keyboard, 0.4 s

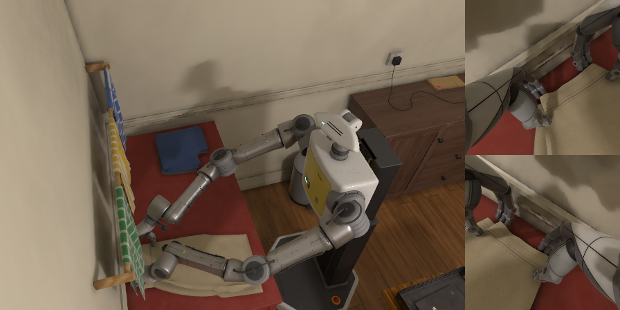R -379 1496 811, 8 99 -14, -94 3 -35, 46, tips 13 20 134, 25 82 135, 6 82 135, -12 83 132. L -352 1503 674, 2 98 19, 100 -3 8, 46, tips 13 -19 134, 25 -82 135, 6 -82 135, -11 -83 132. Base. Camera 2328, 0 74 68, 100 0 0

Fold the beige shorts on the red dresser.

R> d1 f3 s1 x1 L> d3 f1 x1
